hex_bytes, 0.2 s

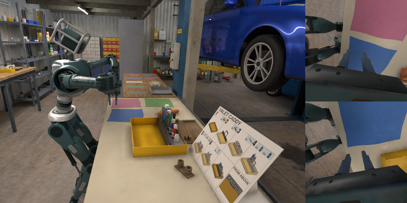R -273 446 1279, 0 100 0, 99 0 13, 34. L -302 448 1512, -1 100 0, 99 1 14, 34. Base. Camera 588, 1 31 95, 100 -4 0

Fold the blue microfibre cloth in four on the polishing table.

8227AE92F7FF802827B157FE7CE92D7FE80384AB19800800800
